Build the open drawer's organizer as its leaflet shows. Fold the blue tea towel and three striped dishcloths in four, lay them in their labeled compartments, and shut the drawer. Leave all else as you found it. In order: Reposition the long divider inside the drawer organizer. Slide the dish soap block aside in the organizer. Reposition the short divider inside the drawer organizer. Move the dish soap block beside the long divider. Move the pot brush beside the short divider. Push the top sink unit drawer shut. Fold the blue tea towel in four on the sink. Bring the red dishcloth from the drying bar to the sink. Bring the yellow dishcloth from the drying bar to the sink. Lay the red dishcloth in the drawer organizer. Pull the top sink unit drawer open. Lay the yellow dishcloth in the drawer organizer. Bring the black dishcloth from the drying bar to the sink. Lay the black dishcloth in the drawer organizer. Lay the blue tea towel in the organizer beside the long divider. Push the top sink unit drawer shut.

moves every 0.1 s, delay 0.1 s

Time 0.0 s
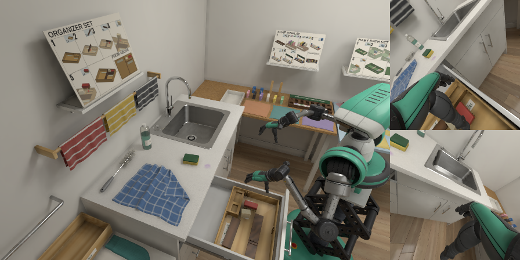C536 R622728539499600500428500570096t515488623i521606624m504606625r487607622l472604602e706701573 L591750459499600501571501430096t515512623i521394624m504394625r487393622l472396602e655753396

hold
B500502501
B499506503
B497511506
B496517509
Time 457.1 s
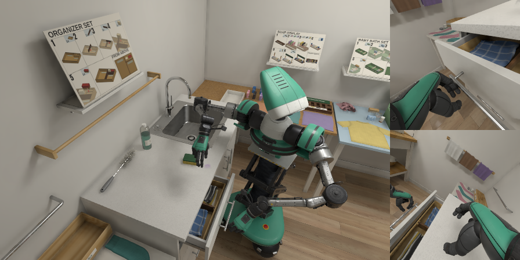C536 R513714470503599483462486408070t515505624i524589625m506589625r490541566l479539559e511692582 L550784421471591528568500573013t515467624i524439626m506440625r490460566l478461560e666721417

L471499511e472503502
L472499511e472502503
L473499510i501495501e474502504
L476499509
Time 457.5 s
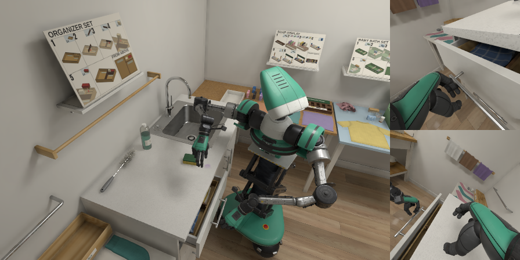C536 R513714470503599483462486408070t515505624i524589625m506589625r490541566l479539559e511692582 L540784426471591528569499573012t515467624i524439625m506440625r490460566l478461560e655723418

L478498508
L480498508
L481499507
L483499507
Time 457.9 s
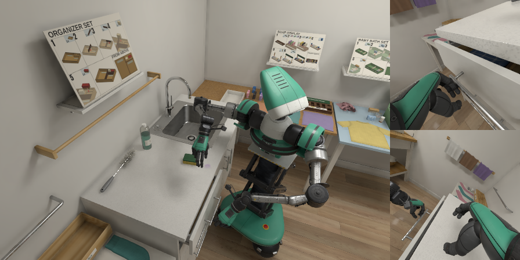C536 R513714470503599483462486408070t515505624i524589625m506589625r490541566l479539559e511692582 L532784429471591528568499573012t515467624i523439625m506440625r490460566l478461560e647724421

L485498506
L489498505
L492499503
L495499502i502496501
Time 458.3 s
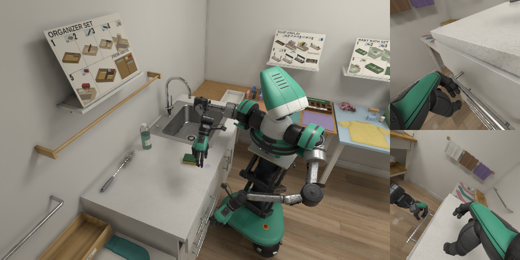C536 R513714470503599483462486408070t515505624i524589625m506589625r490541566l479539559e511692582 L527784431471591528568499573013t515467624i523439625m506440625r490460566l478461560e642725422

Li502496502
hold
hold
hold
L496498502i501497500
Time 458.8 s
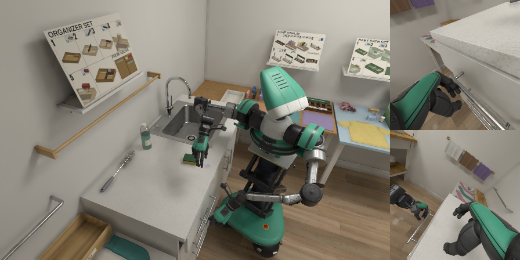C536 R513714470503599483462486408070t515505624i524589625m506589625r490541566l479539559e511692582 L526784431471591528568500573013t515467624i524438627m506440625r490460566l478461560e641725423

L494498503i501498500
L492498504i501497500
L491498505
L492498505
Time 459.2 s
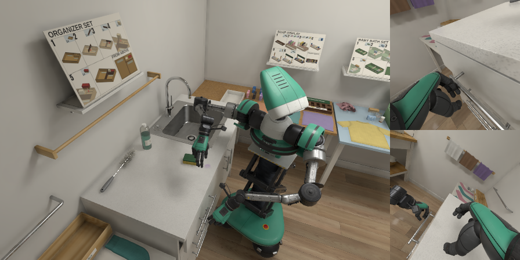C536 R513714470503599483462486408070t515505624i524589625m506589625r490541566l479539559e511692582 L525784432471591528568499573012t515467624i524440625m506440625r490460566l478461560e640725423

L492498504
L492498504
L492498504
L492498504
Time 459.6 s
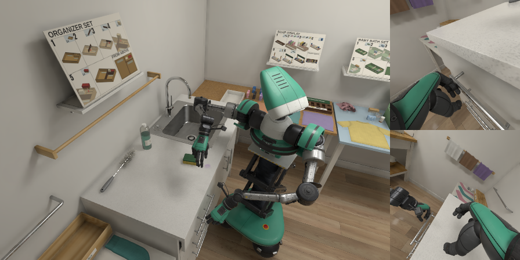C536 R513714470503599483462486408070t515505624i524589625m506589625r490541566l479539559e511692582 L523784433471591528568499573012t515467624i524440625m506440625r490460566l478461560e638725424

L492498504
L492498504
L492498504e492497501
L493498504
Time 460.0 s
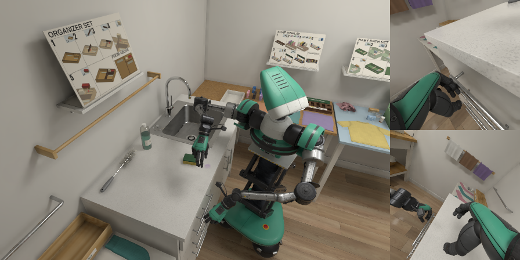C536 R513714470503599483462486408070t515505624i524589625m506589625r490541566l479539559e511692582 L520784434471591528568499573012t515467624i524440625m506440625r490460566l478461560e635726425

L493498503
L494498502
L495498502
L496499502
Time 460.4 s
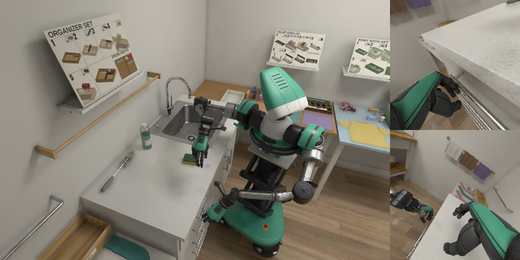C536 R513714470503599483462486408070t515505624i524589625m506589625r490541566l479539559e511692582 L518784435471591528569499573013t515467624i524438626m506440625r490460566l478461560e633725426

L496499502
L496499502499500500500i500499500
L497499501
L497499502i500499500
